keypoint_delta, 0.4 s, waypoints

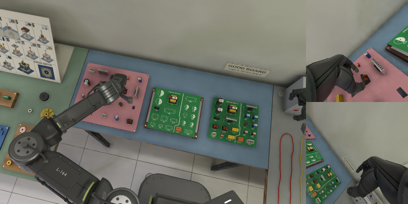R 399 652 206, 0 100 0, -4 0 100, 29, tips 13 10 104, 12 68 105, 6 37 63, -8 34 56, -18 32 50. L -126 953 387, 0 100 0, -21 0 -98, 19, tips 12 -18 104, 12 -61 105, 5 -36 62, -9 -34 55, -18 -33 50. Base. Camera 1009, 0 95 32, 100 0 0

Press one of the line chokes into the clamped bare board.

R500500500500500495500500504t500500500i500500500m500500500r500500499l500500500 L500506500498501496500501505t500500500i500500500m500499500r500500500l499500499 B500500500
